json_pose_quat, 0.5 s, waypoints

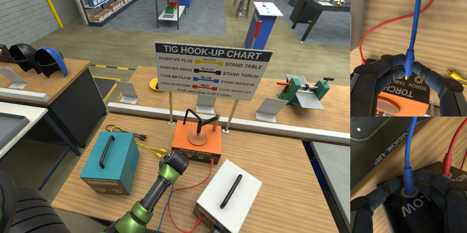R 223 -155 67, 38 35 -86, 43 75 50, 27, tips 0 -23 145, 12 22 146, -12 21 146. L 467 69 153, 25 -25 -94, 10 97 -23, 7, tips 0 12 145, 12 -12 146, -12 -12 145. Base. Camera 109 12 978, 66 11 -74, 17 -99 0
{"right": {"position": [0.223, -0.155, 0.067], "rotation": [0.137, 0.269, 0.925, 0.230], "gripper": 0.027, "thumb": [0.000, -0.023, 0.145], "index": [0.012, 0.022, 0.146], "middle": [-0.012, 0.021, 0.146]}, "left": {"position": [0.467, 0.069, 0.153], "rotation": [0.130, 0.034, 0.984, -0.121], "gripper": 0.007, "thumb": [0.000, 0.012, 0.145], "index": [0.012, -0.012, 0.146], "middle": [-0.012, -0.012, 0.145]}, "base": [0.000, 0.000, 0.000]}

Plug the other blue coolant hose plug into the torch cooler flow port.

{"right": {"position": [0.207, -0.161, 0.091], "rotation": [0.128, 0.265, 0.927, 0.231], "thumb": [0.000, -0.023, 0.146], "middle": [-0.012, 0.021, 0.147]}, "left": {"position": [0.471, 0.066, 0.154], "rotation": [0.126, 0.033, 0.984, -0.124], "gripper": 0.000, "thumb": [0.000, -0.018, 0.127], "index": [0.012, 0.015, 0.131], "middle": [-0.012, 0.012, 0.132]}}
